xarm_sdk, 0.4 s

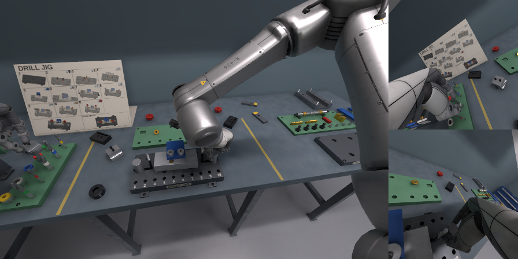R 449 -132 64, -1 0 -100, 64 -77 -1, 12, tips 15 31 134, 16 69 135, 7 48 68, -11 47 60. L 462 380 192, 0 0 -100, -97 -23 0, 6, tips 16 -34 134, 17 -67 135, 7 -47 80, -11 -43 71. Base. Head -9 41. Camera 137 -11 464, 74 -12 -66, -16 -99 0
right.set_servo_cartesian([449.1, -131.9, 64.5, -179.7, 0.4, 40.0])
right.set_gripper_position(95)
right.move_thumb(15.3, 30.7, 134.0)
right.move_index(16.5, 68.5, 135.2)
right.move_middle(7.2, 48.4, 67.7)
right.move_ring(-11.1, 46.5, 60.3)
left.set_servo_cartesian([461.7, 380.3, 192.0, -179.8, -0.1, -76.8])
left.set_gripper_position(53)
left.move_thumb(15.8, -34.2, 134.4)
left.move_index(16.5, -67.2, 135.2)
left.move_middle(7.2, -46.6, 79.9)
left.move_ring(-10.8, -43.3, 71.3)
base.move(0.0, 0.0, 0.0)
head.move(-9.0, 41.0)

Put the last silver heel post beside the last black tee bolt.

right.set_servo_cartesian([449.0, -131.9, 64.6, -179.7, 0.5, 40.0])
right.set_gripper_position(162)
right.move_thumb(14.0, 23.6, 134.1)
right.move_index(16.8, 75.8, 135.6)
right.move_middle(7.2, 47.4, 69.7)
right.move_ring(-11.1, 45.5, 62.3)
left.set_gripper_position(52)
left.move_thumb(15.8, -34.2, 133.6)
left.move_index(16.4, -67.0, 135.1)
left.move_middle(7.1, -46.6, 80.1)
left.move_ring(-10.8, -43.3, 71.4)
base.move(0.2, 0.0, 0.0)
head.move(-8.8, 41.0)
